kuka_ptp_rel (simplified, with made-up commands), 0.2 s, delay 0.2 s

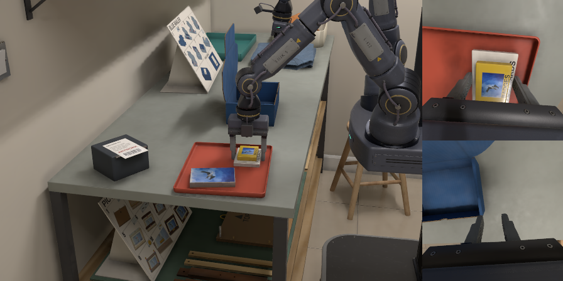R joints -62 26 -69 100 5 60 -6, 451 -213 1010, 14 -1 -99, -1 -100 1, 33. L joints -7 35 -29 95 -4 47 -102, 477 329 846, 0 0 -100, -100 -2 0, 74. Torso joints 465. Base. Camera 284 1783 1540, 19 -90 -40, -98 -19 -2

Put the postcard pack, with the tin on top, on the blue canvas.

R: PTP_REL {A1 -0.10, A2 -0.06, A3 -0.06, A4 0.07, A5 -0.05, A6 -0.03, A7 0.03}
L: PTP_REL {A1 -1.25, A2 -1.93, A3 -0.65, A4 -0.44, A5 -0.81, A6 2.12, A7 1.02}
L: GRIP(70.3)
